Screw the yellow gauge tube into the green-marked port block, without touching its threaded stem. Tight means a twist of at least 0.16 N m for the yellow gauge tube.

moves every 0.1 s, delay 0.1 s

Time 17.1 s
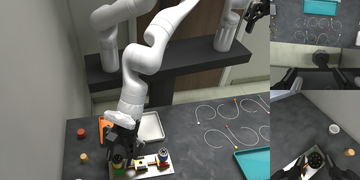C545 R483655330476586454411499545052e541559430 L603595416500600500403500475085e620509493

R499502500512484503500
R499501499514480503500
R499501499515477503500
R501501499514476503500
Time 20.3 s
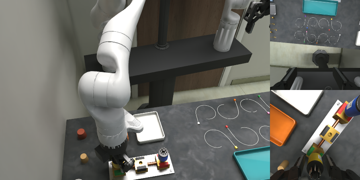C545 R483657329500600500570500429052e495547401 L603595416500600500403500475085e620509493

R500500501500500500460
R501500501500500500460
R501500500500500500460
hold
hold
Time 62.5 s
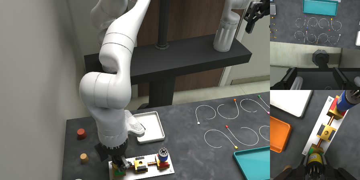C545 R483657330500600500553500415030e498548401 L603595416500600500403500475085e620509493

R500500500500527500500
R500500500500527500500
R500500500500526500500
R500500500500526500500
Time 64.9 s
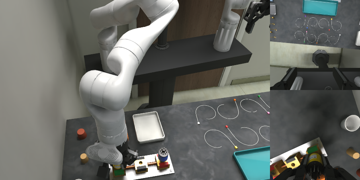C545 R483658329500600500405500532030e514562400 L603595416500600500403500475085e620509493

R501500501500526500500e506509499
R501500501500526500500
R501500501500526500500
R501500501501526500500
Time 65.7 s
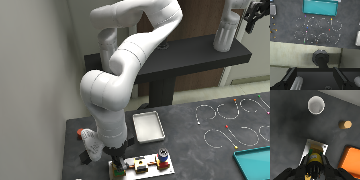C545 R483658329500600500458500591030e518567399 L603595416500600500403500475085e620509493

R501500501500526499500
R501500501500526499500e504508498
R501500501500526500500
R501500500500526500500
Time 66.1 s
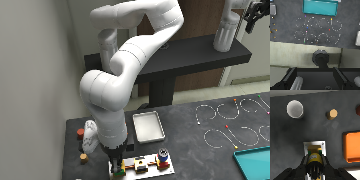C545 R483658329500600500497500600030e519570399 L603595416500600500403500475085e620509493

R501500500500526500500
R501500500500526500500
R501500500500526500500
R501500500500526500500
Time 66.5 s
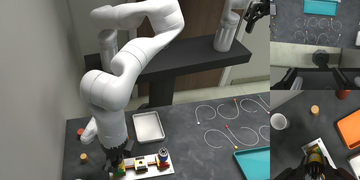C545 R483658330500600500537500593030e520573399 L603595416500600500403500475085e620509493

R501500500500527500500
R501500500500527500500
R501500500500526500500
R501500500500526500500e503507499
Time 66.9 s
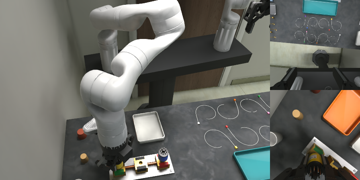C545 R483658330500600500571500570030e521574398 L603595416500600500403500475085e620509493

R501500500500526500500e503507499
R501500500500526500500e502505499
R501500500500526500500e502505499
R501500500500526500500
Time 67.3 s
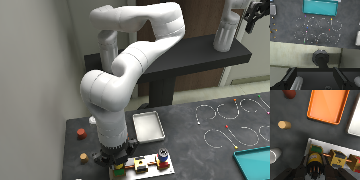C545 R483658330500600500593500537030e522577398 L603595416500600500403500475085e620509493

R501500500500526500500
R501500500500526500500
R501500500500526500500
R501500500500524500500
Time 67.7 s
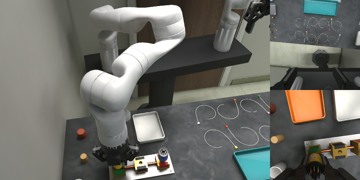C545 R483658330500600500600500497030e522579397 L603595416500600500403500475085e620509493

R501500500500515500500
hold
hold
R500500500500500500513
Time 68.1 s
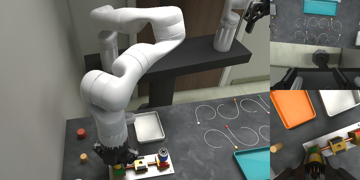C545 R483658330500600500598500478030e523580397 L603595416500600500403500475085e620509493

hold
hold
hold
R500500500
hold
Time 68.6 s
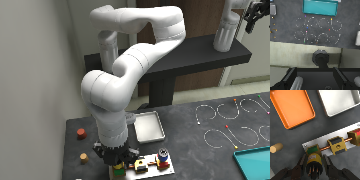C545 R483658330500600500598500478043e523580397 L603595416500600500403500475085e620509493

R499500500500499500500
R499500500500490500500
R499500500500480500500e500499500
R500500500500476500500e500499500
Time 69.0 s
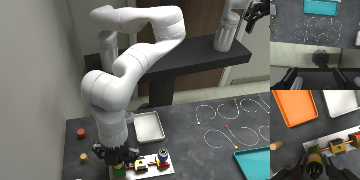C545 R483658330500600500599500489043e522579397 L603595416500600500403500475085e620509493

R500500500500475500500e500497501
R500500499500474500500e499496501
R500500500500474500500e499495501
R500501500500474500500e499496501
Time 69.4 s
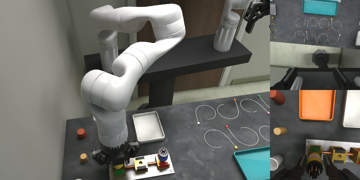C545 R483658329500600500596500528043e522578398 L603595416500600500403500475085e620509493

R500499500500474500500e499495501
R500499500500474500500e498495501
R500500500500474500500e498495501
R499500500500474500500e498495501
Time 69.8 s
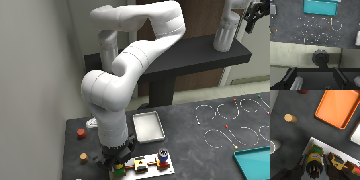C545 R483658330500600500577500564043e522576398 L603595416500600500403500475085e620509493

R500500500500474500500e498495500
R500500500500474500500e498496500
R500500500500473500500
R500499500500474500500
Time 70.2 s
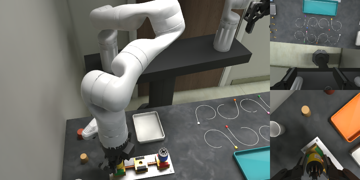C545 R483658330500600500546500589043e521574398 L603595416500600500403500475085e620509493

R500500500500474500500
R500500500500474500500
R500500500500474500500
R501500500500474500500
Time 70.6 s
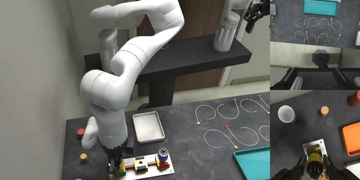C545 R483658329500600500507500600043e520571399 L603595416500600500403500475085e620509493

R500500500500474500500
R499499500500474500500e497497500
R500500500501474500500e498498500
R501500500500474500500e498496500
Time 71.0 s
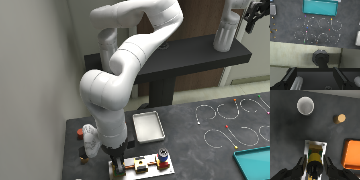C545 R483657330500600500467500594043e518569399 L603595416500600500403500475085e620509493

R500500500500474500500
R499500501500474500500
R500500500500474500500
R500500500500474500500
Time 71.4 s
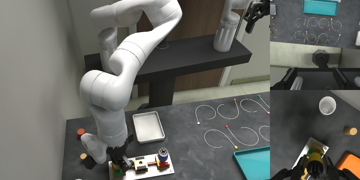C545 R483658330500600500432500573043e517567400 L603595416500600500403500475085e620509493

R500500499500473500500
R500500500500473501500
R500499500500474500500
R501500501500474500500
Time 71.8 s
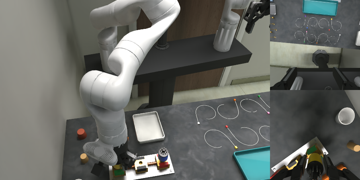C545 R483658330500600500408500540043e515564400 L603595416500600500403500475085e620509493

R499500500500474500500
R500500500500474500500e498497500
R499499499500474500500
R501500500500474500500
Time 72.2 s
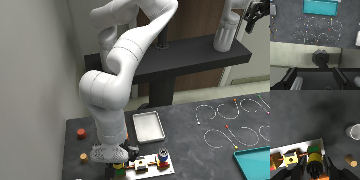C545 R483658330500600500400500501043e513561400 L603595416500600500403500475085e620509493

R500500500500474501500
R500500501500474501500
R501500500500474500500
R500500500500474500500
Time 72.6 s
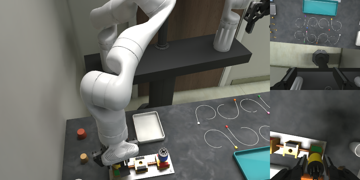C545 R483658330500600500408500461043e511559401 L603595416500600500403500475085e620509493

R500500500500474500500
R500500500500474500500
R499500500500474500500
R500500500500474500500
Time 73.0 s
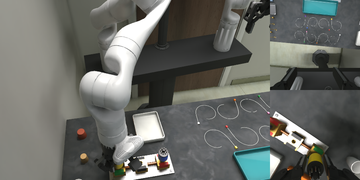C545 R483658330500600500431500428043e509556401 L603595416500600500403500475085e620509493

R500499500500474500500
R500499500500474500500
R500500500500474500500
R501500500500474500500
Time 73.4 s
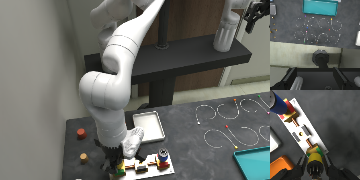C545 R483658330500600500465500406043e505554401 L603595416500600500403500475085e620509493

R500500500500474500500e497496501
R499500500499474500500
R499500500500474500500
R500499500500474500500
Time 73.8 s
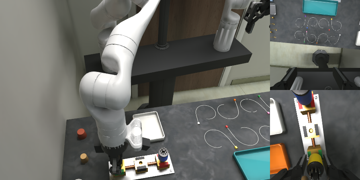C545 R483658330500600500505500400043e503552401 L603595416500600500403500475085e620509493

R501500500500474500500
R501500500500474500500
R499500499500474500500
R500500500500474500500
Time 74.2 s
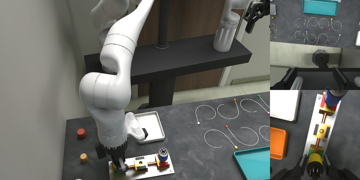C545 R483658330500600500544500410043e500550401 L603595416500600500403500475085e620509493

R500500501500474500500
R500500500499482500500
R499500500499493500500
hold
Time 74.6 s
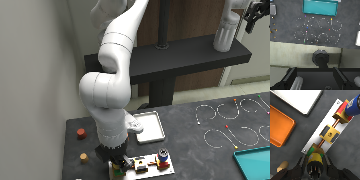C545 R483658329500600500570500429043e497548401 L603595416500600500403500475085e620509493

R500499500500500500460
R500500500500500500460
R500500500500500500460
hold
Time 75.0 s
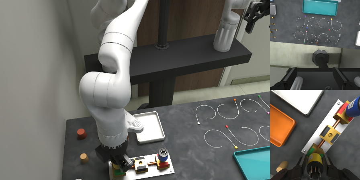C545 R483658330500600500570500429043e497547401 L603595416500600500403500475085e620509493

hold
R500500500500500500466
R500500500
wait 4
R500500500500512500500
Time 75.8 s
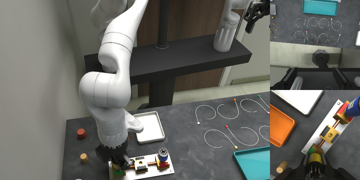C545 R483658330500600500570500429030e497547401 L603595416500600500403500475085e620509493

R500500500500523500500
R500500500500526500500
R500500500500526500500
R500500500500527500500
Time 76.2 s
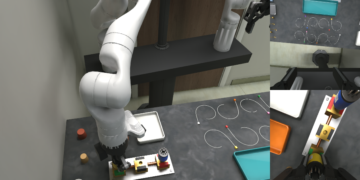C545 R483658330500600500549500413030e499549401 L603595416500600500403500475085e620509493

R500500500500526500500
R500500500500526500500
R500500500500526500500
R500500500500526500500e509508499
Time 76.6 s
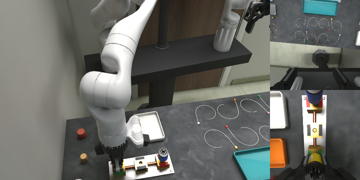C545 R483658330500600500510500400030e502551401 L603595416500600500403500475085e620509493

R500500500500526500500
R500500501500526500500
R500500501500527500500
R500500501500527500500
